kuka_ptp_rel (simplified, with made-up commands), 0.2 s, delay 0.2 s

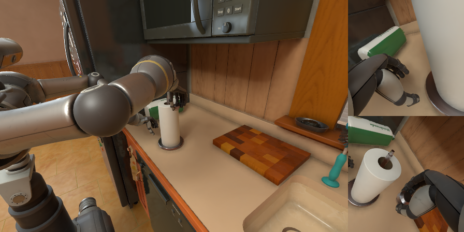R joints 113 45 -99 91 -91 57 -158, 646 -155 1166, 0 0 -100, 89 46 0, 25, tips 13 22 104, 17 60 105, 4 60 105, -11 54 102, -23 56 92. L joints 97 17 -115 99 -143 86 -36, 617 30 975, 37 -13 -92, -71 -68 -19, 46, tips 13 -10 105, 18 -68 106, 3 -69 105, -10 -69 102, -23 -71 91. Torso joints 279. Camera 294 -716 1440, 47 77 -43, 84 -54 -6

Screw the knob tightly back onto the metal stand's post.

R: PTP_REL {A1 0.64, A2 -5.25, A3 0.92, A4 -3.91, A5 0.89, A6 1.22, A7 0.84}
R: GRIP(10.2)
L: PTP_REL {A1 -0.40, A2 -0.60, A3 -0.04, A4 -1.14, A5 -0.08, A6 -0.44, A7 -0.14}
L: GRIP(46.5)
